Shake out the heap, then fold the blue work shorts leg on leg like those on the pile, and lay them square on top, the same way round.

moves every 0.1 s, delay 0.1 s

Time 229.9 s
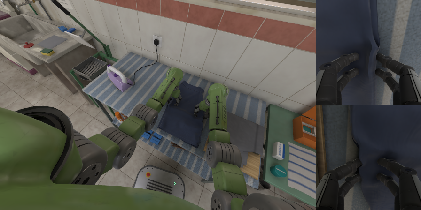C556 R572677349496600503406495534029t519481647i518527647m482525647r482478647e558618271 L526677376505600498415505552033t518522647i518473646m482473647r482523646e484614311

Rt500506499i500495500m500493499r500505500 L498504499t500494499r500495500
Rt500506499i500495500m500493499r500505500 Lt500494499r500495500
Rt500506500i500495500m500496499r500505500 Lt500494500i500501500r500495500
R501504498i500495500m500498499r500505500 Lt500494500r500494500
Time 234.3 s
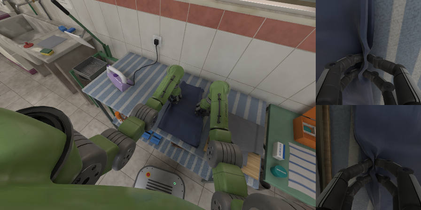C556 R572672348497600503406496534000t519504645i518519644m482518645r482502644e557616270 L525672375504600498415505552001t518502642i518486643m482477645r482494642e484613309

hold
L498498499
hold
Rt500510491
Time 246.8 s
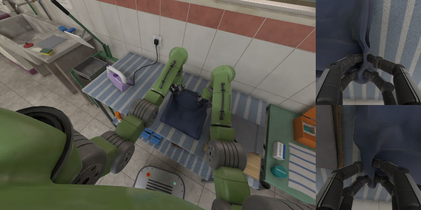C556 R569645349506599512407501536000t518495644i518511643m482516645r482501645e554608269 L525645376505600504415502552001t518503642i518486643m482478646r482494643e484603309

R498473500500500499500 L498473500
R498473500501501499500 L499473500502501500500
R498474500501502500500 L499474501503503500500
R498476500501505500500 L499476502503505500500
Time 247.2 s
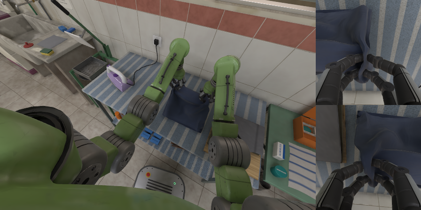C556 R568634350507599514407502537000t518495644i518511643m482516645r482501645e554601270 L525634376505600508415500553001t518503642i518486643m482478646r482494643e484598309

R496478501502508501500 L499477505503508501500
R494480503502510502500 L499479508504510502500
R492481505503511503500 L499480511504511502500e505494509
R490481506503511503500e498492509 L499481514504511502500e503496508
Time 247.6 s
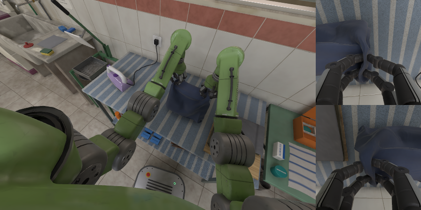C556 R567625351507599515412499547000t518495644i518511643m482516645r482501645e553596271 L525626379505599512422496562001t518503642i518486643m482478646r482494643e485593310

R488482507502511503500 L499482517504511502500e505492515
R488482508502510503500 L500482519504511501500
R487483508502510502500 L500483520504510501500t500479487
R487485508502510502500 L500484520504509501500
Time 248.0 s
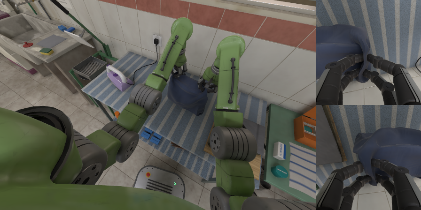C556 R562618355505598517420494560000t518495644i518511643m482516645r482501645e552590274 L525618387505599516433491573001t519503642i518486643m482478646r482494643e487589315

R486485508502509502500 L500484520504509501500
R486486509503508502500 L499485521503509501500
R486487509503508502500 L499486521503509501500i500534480
R487488509502508502500 L500487521504508501500
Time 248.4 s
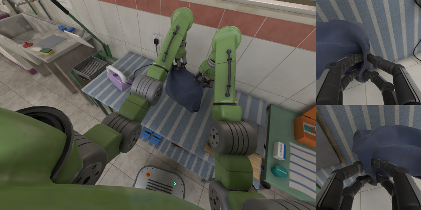C556 R557612359505598520429490569000t518495644i518511643m482516645r482501645e550585277 L525612396505598519443487581001t519503643i518486643m482478646r482494643e488584321

R486487509502508503500 L500487521504508501500
R486487509502508502500 L500487522504508501500
R486488509502508502500 L500487522503508501500
R486489508502507502500 L500488521503508501500
